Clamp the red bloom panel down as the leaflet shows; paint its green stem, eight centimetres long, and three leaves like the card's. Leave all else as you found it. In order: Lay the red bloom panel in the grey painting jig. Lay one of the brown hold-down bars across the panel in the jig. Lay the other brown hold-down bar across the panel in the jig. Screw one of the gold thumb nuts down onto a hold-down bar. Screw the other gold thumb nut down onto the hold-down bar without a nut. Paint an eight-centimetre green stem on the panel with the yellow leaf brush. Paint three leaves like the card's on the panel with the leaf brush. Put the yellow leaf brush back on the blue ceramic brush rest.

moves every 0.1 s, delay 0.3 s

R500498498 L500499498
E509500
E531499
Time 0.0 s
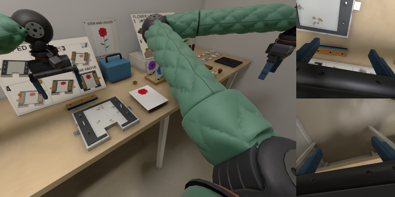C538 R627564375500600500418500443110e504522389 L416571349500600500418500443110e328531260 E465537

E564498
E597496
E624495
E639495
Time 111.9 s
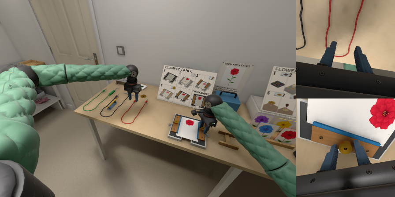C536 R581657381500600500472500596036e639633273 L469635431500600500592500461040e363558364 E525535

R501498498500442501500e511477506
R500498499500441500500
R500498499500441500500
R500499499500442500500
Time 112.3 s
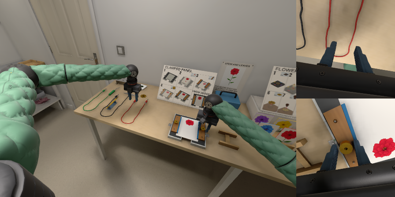C536 R581656381500600500409500541036e646624274 L469635431500600500592500461040e363557364 E525535

R501498499500442500500
R500498498500443500500e505481507
R500498499500443501500
R501498499500443500500
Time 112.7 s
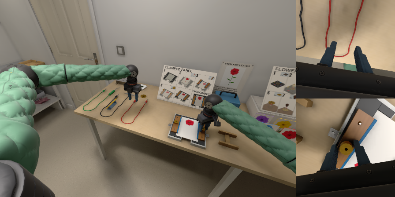C536 R581657381500600500410500457036e651614275 L469635431500600500592500461040e363558364 E525535

R501499499500441500500
R500498498500442500500
R500499498500442501500
R500498499501443500500e502484507
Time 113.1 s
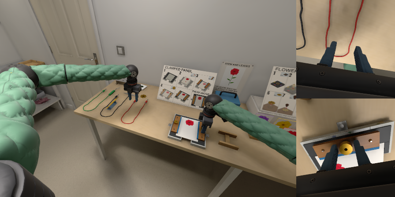C536 R581657381500600500473500404036e654607277 L469635431500600500592500461040e363558364 E525535

R500499499501442500500
R501497499500443500500
R501498498500445500500
R501498499500446500500
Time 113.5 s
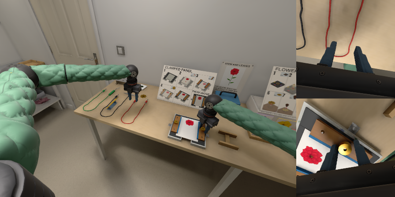C536 R581657381500600500554500416036e656600278 L469635431500600500592500461040e363558364 E525535

R500499499500445500480
R500498499500473500500
R500499498500518500500e496504503
R500499498500546501500
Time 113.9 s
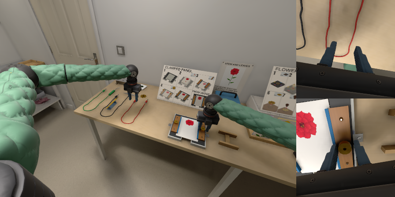C536 R581657381500600500599500483036e657594279 L469635431500600500592500461040e363558364 E525535

R502499499500554500500
R502499499500557500500
R502499499500557500500e493515502
R502499499500558500500
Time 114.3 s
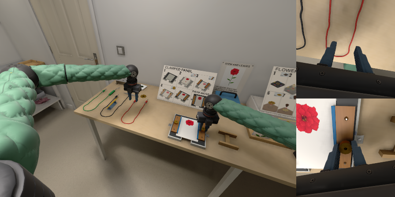C536 R581657381500600500599500487026e657594279 L469635431500600500592500461040e363558364 E525535

R502499499500557500500
R502500499500559500500
R502500499500559500500e492516501
R502500498500558500500
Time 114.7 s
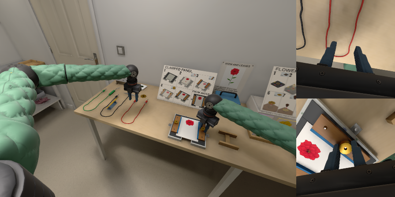C536 R581656381500600500549500413025e656600278 L469635431500600500592500461040e363558364 E525535

R502500498500558500500
R502500498500559500500
R502500498500558500500
R502500498500557500500
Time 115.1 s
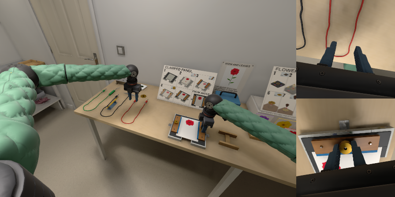C536 R581656381500600500467500406025e654607277 L469635431500600500592500461040e363558364 E525535

R502500498500558500500e488519501
R502500498500560500500
R502500498500558501500
R502500498500557501500
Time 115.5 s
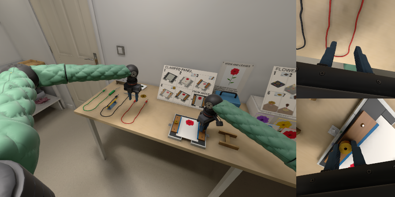C536 R581656381500600501407500463025e651615275 L470635431500600500592500461040e363557364 E525535

R502500498500559500500e483522501
R502500498500559500500
R501500498500558500500
R501500498500559501500e479525501
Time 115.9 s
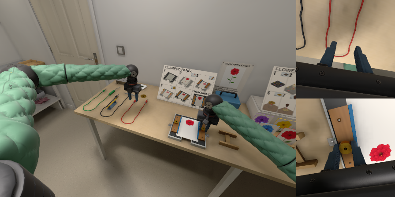C536 R581656381500600501411500546025e646624274 L470635431500600500592500461040e363557364 E525535

R501500498500561501500
R502500498500562500500
R502500498500561500500e471527501
R501500498500562500500
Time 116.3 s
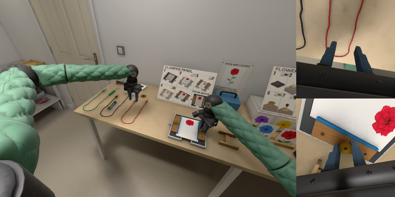C536 R581657381500600500477500597025e639633272 L470635431500600500592500461040e363558364 E525535

R501500499500551500500e473522502
R501500499500527501500
hold
hold
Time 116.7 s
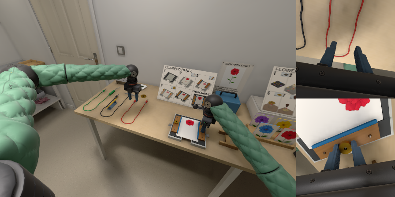C536 R582657381500600500562500578025e628645271 L470635431500600500592500461040e364558364 E525535

R501499499
hold
hold
hold
hold
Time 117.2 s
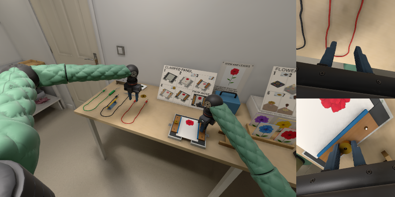C536 R581656381500600500579500562025e625648271 L470635431500600500592500461040e364558364 E525535

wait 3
R500499499
R501499499500486500511
R501499499500463500500
R502500499500446500500e525473505
R502500499500440500500
R502500498500437499500
R501498498501439500500
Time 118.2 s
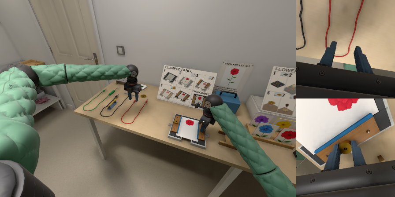C536 R581656381500600500561500579025e628645272 L470635431500600500592500461040e363558364 E525535

R500497499500439500500e519472508
R500498499500440500500
R500498499500441500500
R501498498500443501500
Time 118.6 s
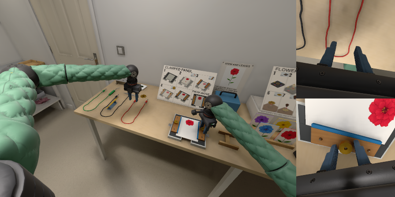C536 R582657381500600500478500598036e639634272 L469635431500600500592500461040e363558364 E525535

R500498499500442501500e510477507
R500498499500442500500
R501498499500441500500
R500498498500442500500
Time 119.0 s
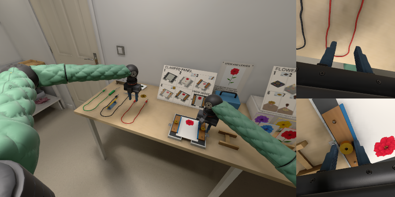C536 R582657381500600500416500555036e646623274 L469635431500600500592500461040e363557364 E525535

R500498499500441500500
R500499498500443500500
R501498499500442500500e505481507
R501498499500443500500
